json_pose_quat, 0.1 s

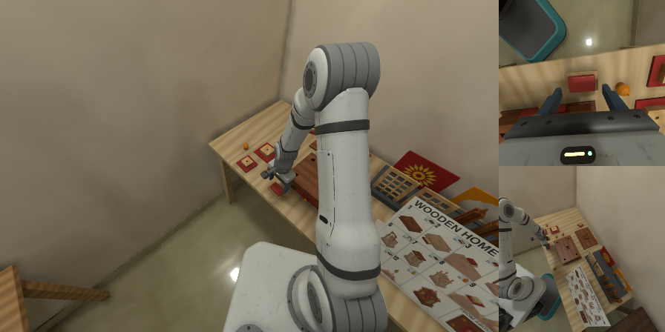R 459 162 78, 0 0 -100, 58 81 0, 78. Base. Camera -5 169 819, 57 15 -81, 26 -97 0
{"arm": {"position": [0.459, 0.162, 0.078], "rotation": [0.001, -0.307, -0.952, 0.000], "gripper": 0.078}, "base": [0.000, 0.000, 0.000]}

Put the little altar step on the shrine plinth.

{"arm": {"position": [0.459, 0.161, 0.078], "rotation": [0.002, -0.307, -0.952, -0.001], "gripper": 0.101}}
